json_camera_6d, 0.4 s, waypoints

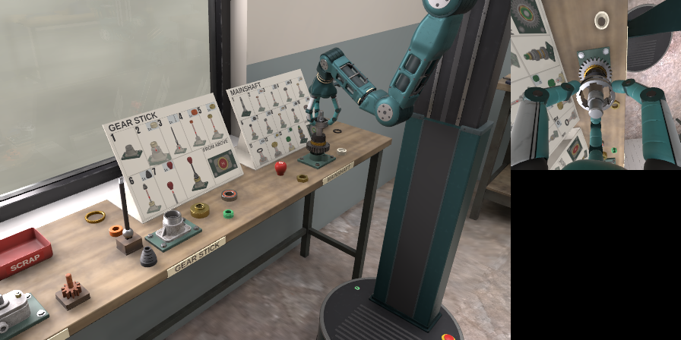R 233 -181 1602, -2 89 46, 16 46 -88, 53, tips 0 -35 152, 31 18 152, -29 17 152. Base. Camera 739, 2 -89 -46
{"arm": {"position": [0.233, -0.181, 1.602], "rotation": [0.987, -0.058, 0.147, 0.157, 0.456, -0.876], "gripper": 0.053, "thumb": [0.000, -0.035, 0.152], "index": [0.031, 0.018, 0.152], "middle": [-0.029, 0.017, 0.152]}, "base": [0.000, 0.000, 0.000]}

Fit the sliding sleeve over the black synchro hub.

{"arm": {"position": [0.232, -0.141, 1.623], "rotation": [0.987, -0.057, 0.148, 0.157, 0.459, -0.874], "gripper": 0.038, "thumb": [0.000, -0.020, 0.147], "index": [0.009, 0.008, 0.144], "middle": [-0.009, 0.007, 0.145]}, "base": [0.000, 0.000, 0.000]}
